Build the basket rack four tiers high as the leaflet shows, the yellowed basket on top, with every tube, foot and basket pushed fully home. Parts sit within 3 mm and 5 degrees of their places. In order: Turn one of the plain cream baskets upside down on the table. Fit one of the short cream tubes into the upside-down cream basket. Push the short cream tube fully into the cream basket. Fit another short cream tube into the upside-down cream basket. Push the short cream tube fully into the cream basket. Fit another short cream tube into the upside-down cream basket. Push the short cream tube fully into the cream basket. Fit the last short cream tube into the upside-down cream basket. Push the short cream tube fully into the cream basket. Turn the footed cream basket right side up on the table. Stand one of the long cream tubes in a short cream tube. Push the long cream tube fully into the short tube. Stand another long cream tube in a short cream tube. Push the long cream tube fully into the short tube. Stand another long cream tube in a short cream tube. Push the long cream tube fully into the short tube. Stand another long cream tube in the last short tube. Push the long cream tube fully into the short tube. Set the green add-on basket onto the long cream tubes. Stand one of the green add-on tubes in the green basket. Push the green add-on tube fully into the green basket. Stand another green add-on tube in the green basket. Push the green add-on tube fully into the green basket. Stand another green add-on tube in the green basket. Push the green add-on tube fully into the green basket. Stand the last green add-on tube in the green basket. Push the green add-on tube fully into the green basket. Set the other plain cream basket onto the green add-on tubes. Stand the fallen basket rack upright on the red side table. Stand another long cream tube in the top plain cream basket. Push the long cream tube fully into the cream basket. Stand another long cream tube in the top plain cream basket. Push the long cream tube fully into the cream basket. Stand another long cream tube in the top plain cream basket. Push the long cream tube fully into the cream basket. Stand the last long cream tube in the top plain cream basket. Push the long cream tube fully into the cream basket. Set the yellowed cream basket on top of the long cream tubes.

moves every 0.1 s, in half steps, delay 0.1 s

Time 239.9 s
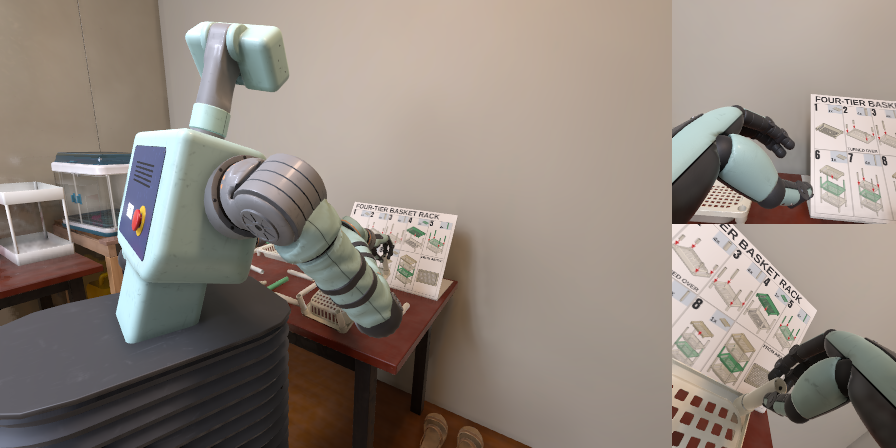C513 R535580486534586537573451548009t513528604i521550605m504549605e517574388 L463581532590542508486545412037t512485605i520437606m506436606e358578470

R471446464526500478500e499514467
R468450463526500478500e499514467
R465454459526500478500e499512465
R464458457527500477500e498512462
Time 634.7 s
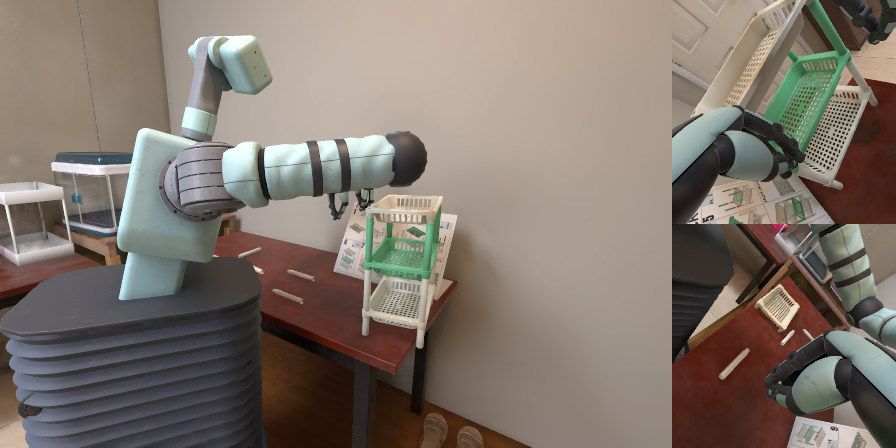C513 R500547473500600500419500559000t514537602i521543606m504540605e522503388 L520547507500600500432500574000t513456602i523458604m504462600e445536547

R504498506 L501498507
R495496507 L494496508t496505501
R486496503 L488496504
R485496494 L485496494
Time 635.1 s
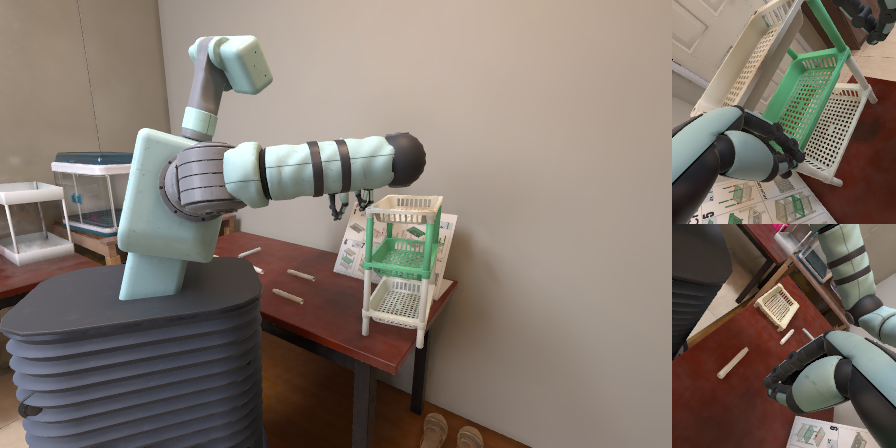C513 R500547474500600500419500559000t514538603i521543606m505540605e521503390 L520548508500600500432500574000t514456602i523458604m504463600e445536547

R488498486 L488496486
R497498481 L497496481
R506498481 L506496481
R512498488 L512496488m499497502
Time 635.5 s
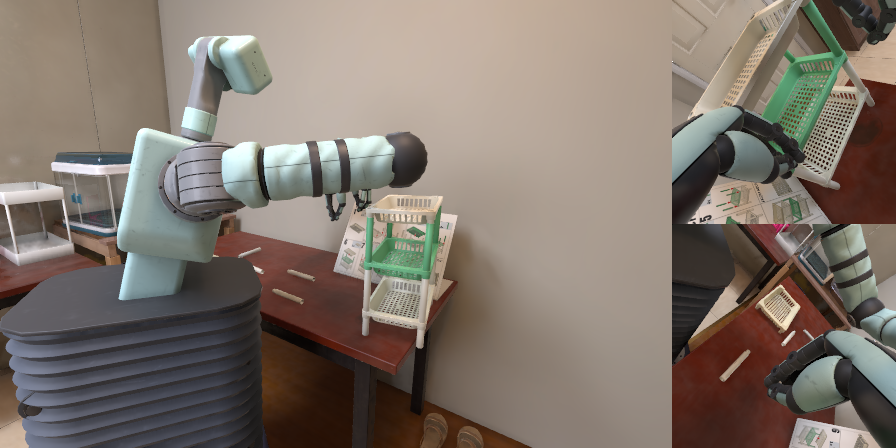C513 R498547472500600501419500559000t514538603i521543606m505540605e522503388 L519547506500600500432500574000t514456602i523459604m504463600e444536548

R515496495 L515498495
R513496505 L513498505
R508496512 L508496512
R500498515 L500496515
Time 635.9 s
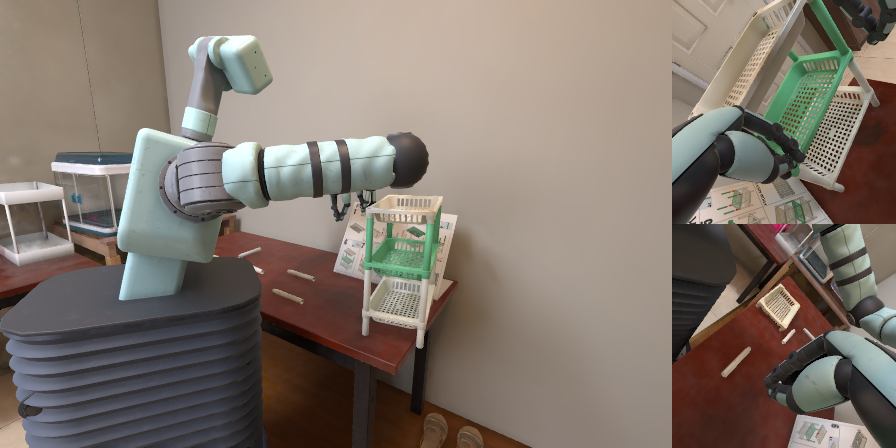C513 R502547472500600500419499559000t514538603i521543606m505540605e522503387 L522548506500600500432500574000t513456602i523459604m504463600e447536546

R492498514 L492496514
R484496508 L485496509
R480496501 L480496501
R482498491 L482498491i500501500
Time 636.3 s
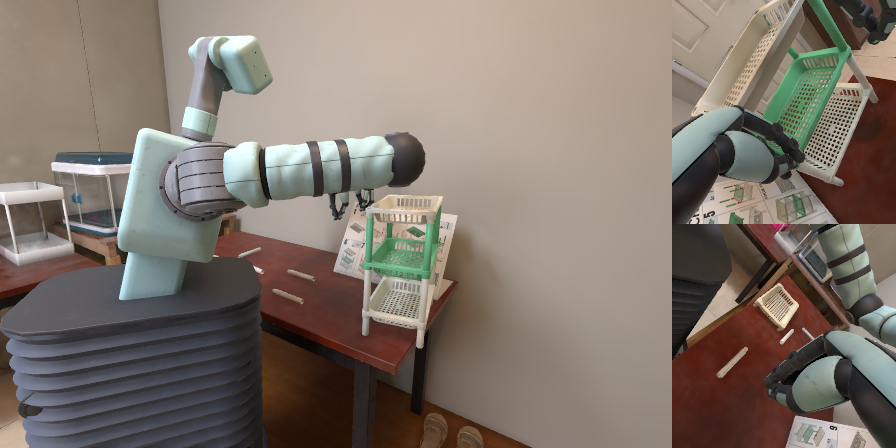C513 R500547475500600500419500559000t514538603i521543606m505540605e521503390 L520547508500600500432500574000t513456602i523459604m504463600e445536547

R489498485t500501499 L489498485
R500498485 L500496485
R507496488 L507496488
R508496497 L508496497
